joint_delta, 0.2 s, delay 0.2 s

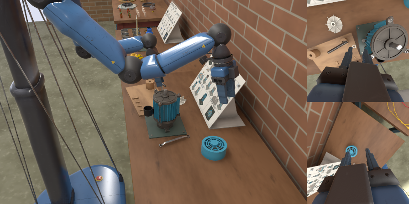R joints 8 36 83 -10 -107 36, 652 -333 366, 17 -19 -97, -74 -67 0, 46. L joints -14 1 103 1 -92 -5, 480 109 200, 22 -8 -97, -34 -94 0, 33. Torso joints 829. Base. Camera 284 -1138 906, 11 83 -55, 99 -14 -2

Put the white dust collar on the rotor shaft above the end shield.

R500501498500501500500 L522444410487667551500 B500500500
